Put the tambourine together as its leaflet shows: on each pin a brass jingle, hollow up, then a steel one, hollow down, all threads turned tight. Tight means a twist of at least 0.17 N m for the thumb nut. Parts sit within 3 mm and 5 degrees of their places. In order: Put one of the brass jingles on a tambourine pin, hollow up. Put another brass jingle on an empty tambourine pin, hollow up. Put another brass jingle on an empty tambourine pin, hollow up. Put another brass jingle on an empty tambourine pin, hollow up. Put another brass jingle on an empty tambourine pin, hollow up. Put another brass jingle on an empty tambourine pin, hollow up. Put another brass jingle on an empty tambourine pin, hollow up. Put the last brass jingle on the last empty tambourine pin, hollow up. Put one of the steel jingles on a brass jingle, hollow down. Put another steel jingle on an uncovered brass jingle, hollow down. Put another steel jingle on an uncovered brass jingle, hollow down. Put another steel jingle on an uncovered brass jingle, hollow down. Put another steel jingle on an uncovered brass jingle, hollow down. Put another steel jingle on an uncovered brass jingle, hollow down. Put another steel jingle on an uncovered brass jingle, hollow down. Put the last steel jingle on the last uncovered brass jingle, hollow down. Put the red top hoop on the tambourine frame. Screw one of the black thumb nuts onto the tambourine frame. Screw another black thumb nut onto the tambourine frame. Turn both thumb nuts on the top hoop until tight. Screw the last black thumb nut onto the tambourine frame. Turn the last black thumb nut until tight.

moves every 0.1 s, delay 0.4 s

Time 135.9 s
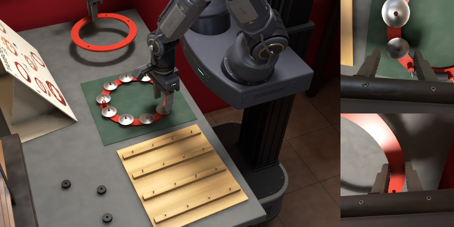C545 R427725602499600500453500588025e477606614 L491730492499600500447500585056e526605466

R537499457499513500500 L474499450
R538499455499513499500 L474499449500500500500
R538499454499513499500 L473500450
R537499454499513500500 L473500450
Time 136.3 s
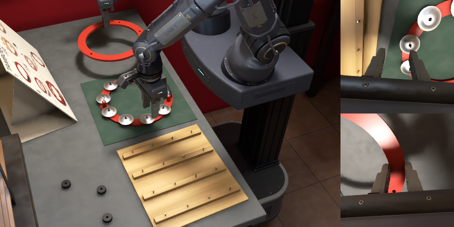C545 R441722585500600500471500596025e483601607 L482724474500600500448500585040e532607458

R537499455499513500500 L473499450
R536499457499513499500 L474499450499501500500
R534499460499513499500 L474502451
R531499465499513500500 L475505453
